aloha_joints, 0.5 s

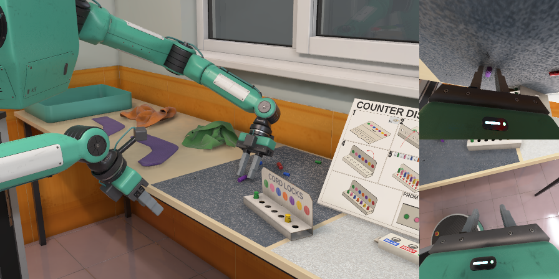R joints 15 59 -46 131 -138 52 12, 444 -190 113, 42 46 -78, 74 -68 0, 49. L joints 58 42 -83 67 109 -73 -105, 595 269 17, -26 -49 -83, 87 -49 1, 28. Torso joints 676. Camera 766 -1111 552, -19 94 -29, 98 19 -2
[1.019, 0.741, -1.446, 1.175, 1.900, -1.268, -1.830, 0.25, 0.258, 1.037, -0.805, 2.279, -2.410, 0.905, 0.214, 0.45, 0.676]

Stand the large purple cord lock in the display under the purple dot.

[1.015, 0.739, -1.442, 1.175, 1.896, -1.267, -1.827, 0.25, 0.258, 1.037, -0.805, 2.279, -2.411, 0.906, 0.214, 0.45, 0.676]
